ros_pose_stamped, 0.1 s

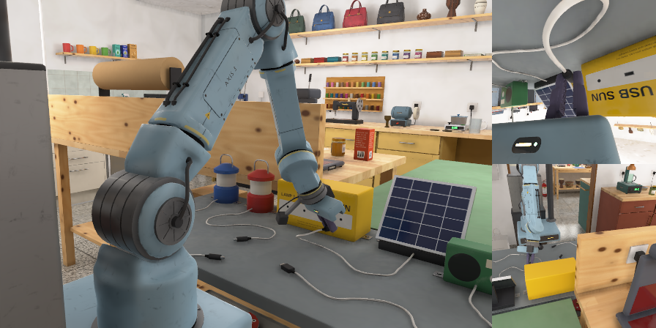R 557 -40 66, 47 -22 -85, 42 91 0, 11. Base. Camera -252 -448 379, 76 63 -18, 64 -77 2
pose: {position: {x: 0.5565, y: -0.0402, z: 0.0663}, orientation: {x: 0.205, y: 0.941, z: -0.057, w: 0.264}}
gripper: {position: 0.0114}
base: {forward: 0.0000, left: 0.0000, turn_left: 0.000}

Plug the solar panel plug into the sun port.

pose: {position: {x: 0.5636, y: -0.0344, z: 0.0633}, orientation: {x: 0.123, y: 0.954, z: -0.030, w: 0.270}}
gripper: {position: 0.0000}
